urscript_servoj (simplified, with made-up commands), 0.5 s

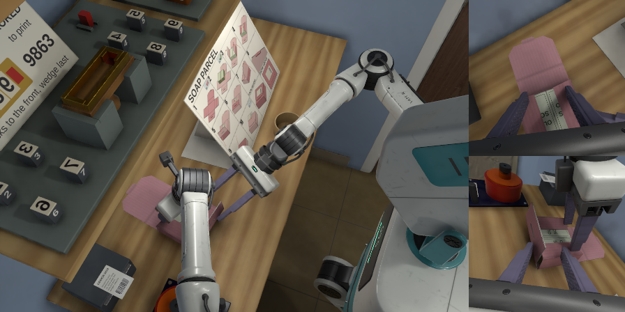R joints 95 42 -99 115 -115 33 16, 518 16 58, 46 67 -58, 88 -41 23, 57. L joints 107 20 -103 80 -89 70 45, 608 63 54, 37 -9 -93, -26 -96 -1, 76. Torso joints 203. Base. Camera 262 387 980, 26 -48 -84, -89 -46 -1
right: servoj([1.6539, 0.7372, -1.7313, 2.0098, -2.0154, 0.5711, 0.2799])
right: rq_move(141)
left: servoj([1.8592, 0.3503, -1.7964, 1.3920, -1.5580, 1.2234, 0.7900])
left: rq_move(105)
set_torso([0.203])
set_base([0.000, 0.000, 0.0000])

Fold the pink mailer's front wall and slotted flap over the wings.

right: servoj([1.6464, 0.7263, -1.6960, 1.9696, -1.9934, 0.6313, 0.4010])
right: rq_move(147)
left: servoj([1.8509, 0.3380, -1.8080, 1.3849, -1.5639, 1.2257, 0.7930])
left: rq_move(104)
